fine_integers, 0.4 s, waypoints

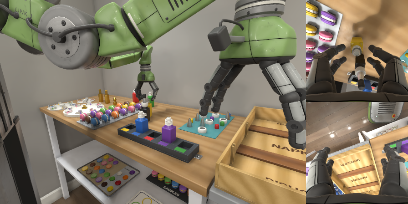R 340 -428 1071, 0 0 -100, 0 100 0, 126, tips 18 -74 147, 18 74 147, -18 74 147, -18 -74 147. L 494 206 972, 0 0 -100, 66 -75 0, 56, tips 18 36 147, 18 -36 146, -18 -36 147, -18 36 147. Base. Camera 83 -563 1170, 49 84 -25, 86 -51 -4
34027,-42785,107099,-2,-31395,-21,12610,1843,-7382,14668,1842,7363,14674,-1842,7363,14674,-1842,-7363,14674,49355,20555,97202,-29359,-11176,-13,5576,1812,3564,14668,1842,-3612,14645,-1842,-3617,14663,-1842,3586,14680,0,0,0

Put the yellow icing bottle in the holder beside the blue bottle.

34006,-42784,107110,-2,-31407,-14,12610,1843,-7381,14668,1842,7362,14675,-1842,7362,14674,-1842,-7362,14675,49340,20609,93683,-29369,-11178,-39,4158,1813,2767,14671,1842,-2847,14649,-1842,-2852,14667,-1842,2821,14685,14,-4,-3
